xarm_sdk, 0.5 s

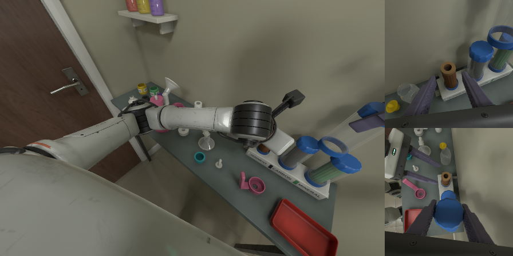R 481 -237 309, 18 29 -94, 85 -53 0, 58. L 491 -100 166, 62 -39 -68, -53 -85 0, 60. Base. Camera 142 32 507, 61 27 -75, 40 -92 0
right.set_servo_cartesian([480.9, -236.7, 308.6, -179.9, -20.0, 58.1])
right.set_gripper_position(383)
left.set_servo_cartesian([490.8, -99.7, 165.6, -180.0, -47.0, -32.3])
left.set_gripper_position(397)
base.move(0.0, 0.0, 0.0)

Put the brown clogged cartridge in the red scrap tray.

right.set_servo_cartesian([481.0, -236.9, 308.8, -179.9, -20.0, 58.1])
right.set_gripper_position(318)
left.set_servo_cartesian([531.4, -125.0, 121.7, -180.1, -47.0, -32.3])
base.move(-0.1, 0.0, 0.0)
